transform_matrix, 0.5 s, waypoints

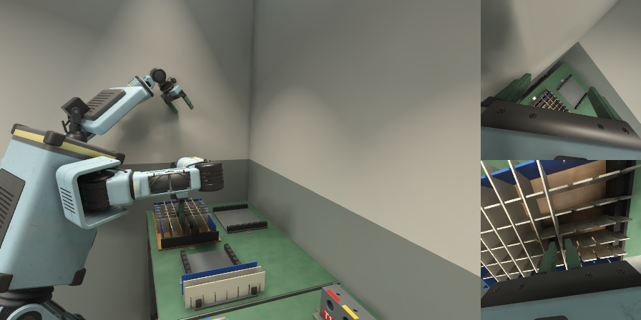R 449 -156 82, 0 0 -100, -53 -85 0, 18. L 666 66 539, 61 -18 -77, 2 -97 25, 110. Base. Camera -339 -1067 580, 79 59 -20, 60 -80 3
right matrix: 0.846 -0.533 0.002 0.449 -0.533 -0.846 0.003 -0.156 0.001 -0.003 -1.000 0.082; gripper: 0.018
left matrix: 0.793 0.024 0.609 0.666 0.171 -0.968 -0.184 0.066 0.585 0.250 -0.771 0.539; gripper: 0.110
base: 0.000 0.000 0.000

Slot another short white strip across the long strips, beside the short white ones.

right matrix: 0.845 -0.534 0.002 0.410 -0.534 -0.845 0.002 -0.231 0.001 -0.003 -1.000 0.126
left matrix: 0.793 0.024 0.609 0.665 0.171 -0.968 -0.185 0.066 0.585 0.250 -0.771 0.540
